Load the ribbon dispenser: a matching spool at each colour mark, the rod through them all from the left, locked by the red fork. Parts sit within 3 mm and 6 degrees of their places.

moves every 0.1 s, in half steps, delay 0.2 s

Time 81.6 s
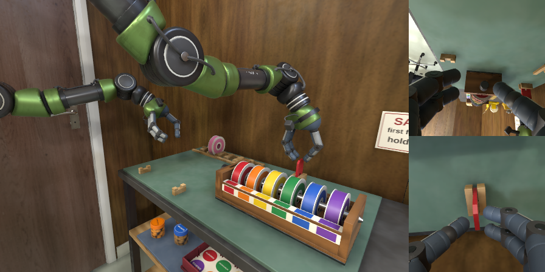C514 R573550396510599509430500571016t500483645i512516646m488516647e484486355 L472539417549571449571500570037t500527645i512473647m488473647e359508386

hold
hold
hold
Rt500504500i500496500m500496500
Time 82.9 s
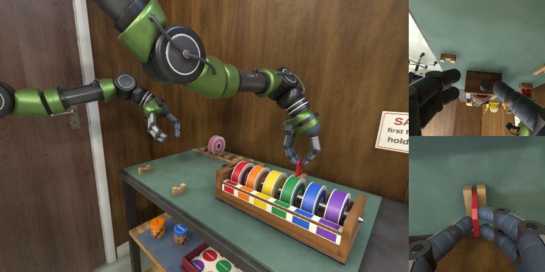C514 R574552396510599509430500572004t500488646i512509647m488509647e485485355 L472539417550571449571500570037t500527645i512473647m488473647e359508386

R496492498
R496472498i500488495m500488495
R493448497
R477430493501500497500
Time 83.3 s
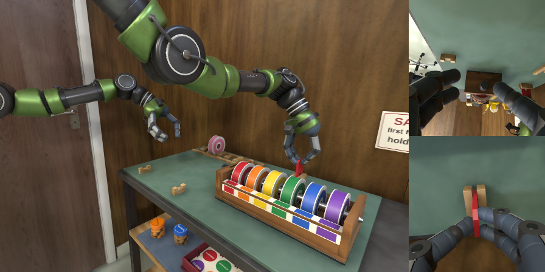C514 R574552396510599509430500571001t500490645i512508646m488508646e484485355 L472539417549571449571500570037t500527645i512473647m488473647e359508386

R449426487499498494500
R419436480498498489500
R397448475497498488500
R383458472497500488500
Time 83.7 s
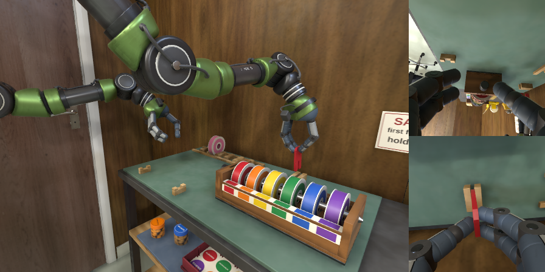C514 R569541395512599509430502571001t500490644i512508646m488508646e480490353 L472539417549571449571500570037t500527645i512473647m488473647e359508386

R380462471497500488500
R380464471497498488500
R380464471497498488500
R382464470496498486500
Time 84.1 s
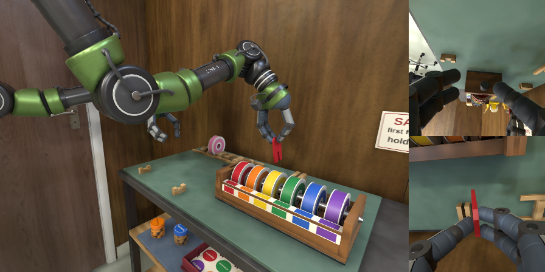C514 R549533390520598508430509571001t500490644i512508646m488508646e464502346 L472539417550571449571500570037t500527645i512473647m488473647e359508386

R385468471496500486500
R397484468496500490500
R412502465499500494500
R436516465
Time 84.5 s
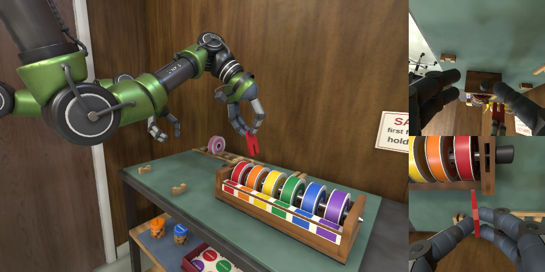C514 R529527385529596506430516570001t500491644i512508646m488508646e448510337 L472539417549571449571500570037t500527645i512473647m488473647e359507387

R456522471
R474518481
hold
hold
